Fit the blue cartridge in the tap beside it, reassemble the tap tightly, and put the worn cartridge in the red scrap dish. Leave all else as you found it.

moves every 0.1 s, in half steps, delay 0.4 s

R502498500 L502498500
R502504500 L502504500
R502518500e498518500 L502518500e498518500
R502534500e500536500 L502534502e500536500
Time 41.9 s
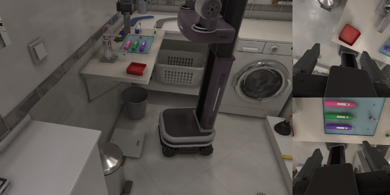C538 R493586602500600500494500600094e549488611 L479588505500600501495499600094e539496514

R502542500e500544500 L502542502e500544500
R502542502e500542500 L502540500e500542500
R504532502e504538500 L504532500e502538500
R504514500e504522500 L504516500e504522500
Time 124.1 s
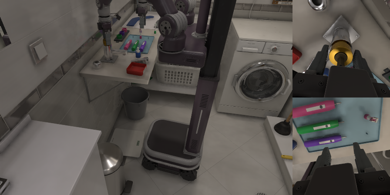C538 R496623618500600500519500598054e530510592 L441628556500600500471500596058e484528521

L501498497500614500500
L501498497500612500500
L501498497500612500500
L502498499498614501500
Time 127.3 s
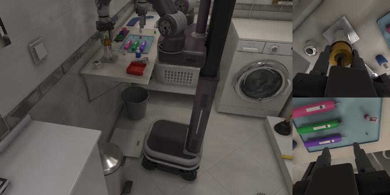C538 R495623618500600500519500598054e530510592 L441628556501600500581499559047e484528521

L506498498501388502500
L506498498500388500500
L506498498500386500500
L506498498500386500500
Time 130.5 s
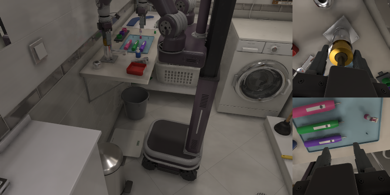C538 R496623617500600500519500598054e530510592 L441627556500600500461500592057e484528520

L501498497498610501500
L502498499498610501500
L502498499500612500500
L501498497500614500500
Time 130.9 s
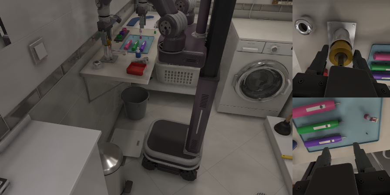C538 R496623618500600500519500598054e530510592 L441627556500600500543500590057e484528520

L501500497500612500500
L501500497500612500500
L501498497498612501500
L501498497498612501500
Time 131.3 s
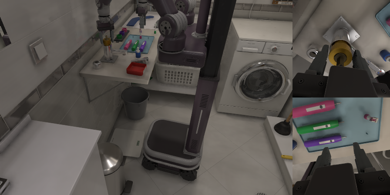C538 R496623618500600500519500598054e530510592 L441627556500600500596500529057e484528520

L501498497500612500500
L501498497500610500500
L501498497500612500500
L503498497500614500500
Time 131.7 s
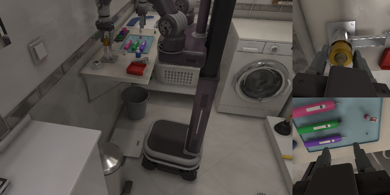C538 R496623617500600500519500598054e530510592 L441627556500600500585500447057e484528520

L501498497500586500460
L502498499500544500460
L501498497500512500460
L501498497500500500490
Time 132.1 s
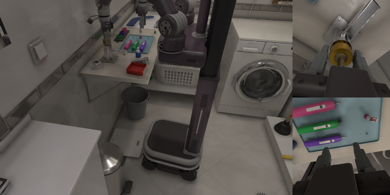C538 R496623618500600500519500598054e530510592 L441627556500600500508500400057e484528520

L501498497500474500490
L501498497500430500490
L501496497500398500500
L501496497501388502500
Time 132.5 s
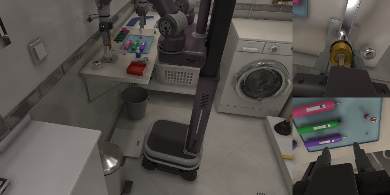C538 R496623618500600500519500598054e530510592 L441627556500600500488500401048e484528520

L501496497501388502500
L501496497503388501500
L501496497503386501500
L501496497501386502500
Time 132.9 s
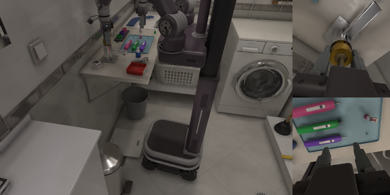C538 R496623618500600500519500598054e530510592 L441627556500600500542500409048e484528520

L503496497501386502500
L503496497501388502500
L503494497501388502500
L503494497501386502500
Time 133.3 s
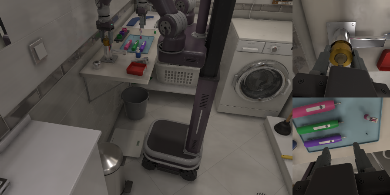C538 R496623618500600500519500598054e530510592 L441627556501600500596499471048e484528520

L503494497501386502500
L503494497501388502500
L503494497501388502500
L503494497501388502500
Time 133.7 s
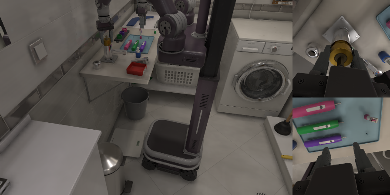C538 R495623618500600500519500598054e530510592 L441627556501600500579499561048e484528520

L503494497501388502500
L504494499501386502500
L504492499500386500500
L504492499500386500500
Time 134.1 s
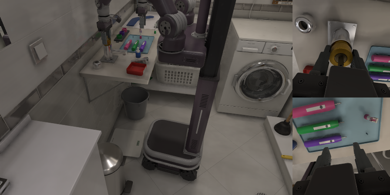C538 R496623618500600500519500598054e531510592 L441627556501600500518500598048e484528520

L504492499500386500500
L504492499500388500500
L504494499501414502500
L502498499501458502500
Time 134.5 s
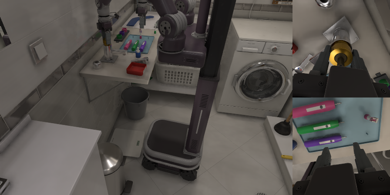C538 R495623617500600500519500598054e530510592 L441627556500600500438500579048e484528520

hold
hold
L504484499
L504466499
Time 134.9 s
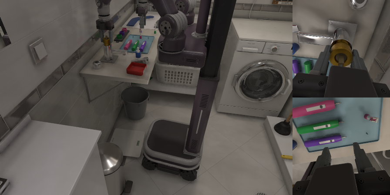C538 R496623617500600500519500598054e530510592 L441626556500600500402500521048e485528520

L501444497
L503432495
L507444483
L512466466
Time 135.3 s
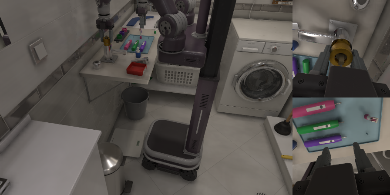C538 R496623617500600500519500598054e530510592 L441624556500600500402500519048e485527520

L522484440
R501498496500500500491 L534498417
R494494487501500502500 L539520409499500498500
R483492474502500506500 L538542411
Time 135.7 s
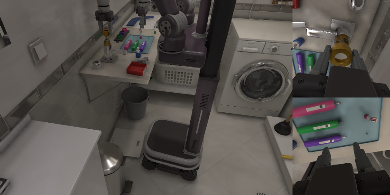C538 R496623618500600500519500598054e530510592 L442613554499600500402499520048e488521517

R464488455503500509500 L532572420
R447482435503500516500 L526598432
R432478417503500520500 L523614442
R425474409503500522500 L522612453
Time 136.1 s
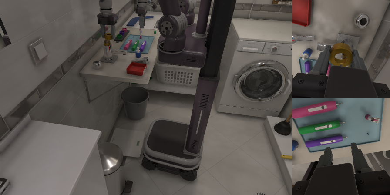C538 R494622616499600500519500598045e530510592 L449615538500600501402500519048e493514508

R423474403503500522500 L516602467
R423472401503500522500 L511588482
R422474404501500523500 L504562492
R422474404502500525500 L501538497
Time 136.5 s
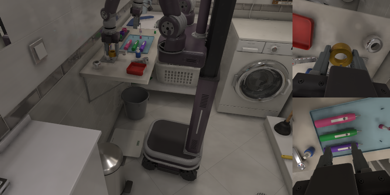C538 R482619601488599503519499598045e530508584 L454636524501600500402501519048e489519505

R421478402502500525500 L502522499
R423482401503500522500 L502516499
R428486410503500520500
R436492422503500520500
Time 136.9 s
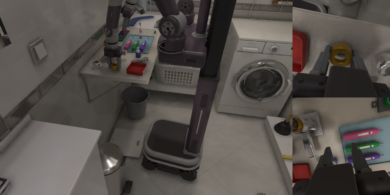C538 R465614581472596507520499598045e529507575 L456653520500600500402500519048e481531507

R454496446501500515500
R474496466499498509500
R489496485
R496498495499500504500
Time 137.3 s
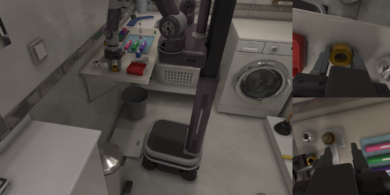C538 R448610560457590510520499598045e524512564 L456655520500600500402500519048e479533508

R499498498
R502498499500500500500
hold
hold
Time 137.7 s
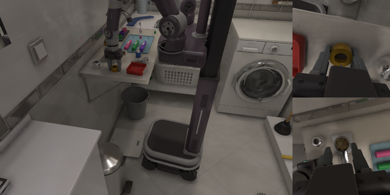C538 R444610555454588510520500598045e522514562 L456655520500600500402500519048e479533508

hold
hold
hold
hold
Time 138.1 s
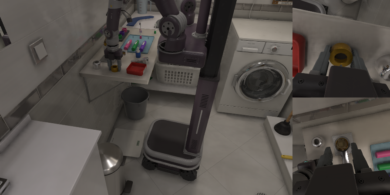C538 R444610555453588510520500598045e523514562 L456655520500600500402500519048e479533508

hold
R498508501500500500489
R492518501
R485530501
R479536501 L503504501502500499511
R482532502 L503502501
R489522504 L502500499
hold
